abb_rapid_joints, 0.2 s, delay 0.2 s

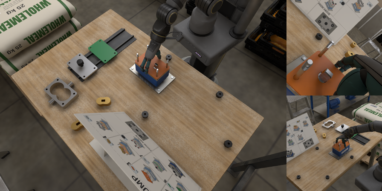R joints 5 1 12 124 12 20 -10, 467 79 931, -3 6 -100, 99 16 -2, 81, tips 11 -10 103, 20 87 104, 2 86 104. Torso joints 488. Base. Camera 781 448 1603, -25 -36 -90, -79 61 -2
MoveAbsJ [4.6,1.1,11.6,123.7,11.6,20.2,-10.4], vmax, fine, tool0;
g_MoveTo 80.6;
Set_thumb [10.7,-10.0,103.2];
Set_index [19.9,86.9,103.8];
Set_middle [2.5,86.5,104.1];
Set_torso [487.5];
Set_base [0.0,0.0,0.0];

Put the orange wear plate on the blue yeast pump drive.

MoveAbsJ [4.6,0.5,11.6,123.4,11.6,20.9,-10.3], vmax, fine, tool0;
Set_thumb [10.7,-10.8,103.2];
Set_index [19.9,88.0,103.7];
Set_middle [2.5,87.7,104.1];
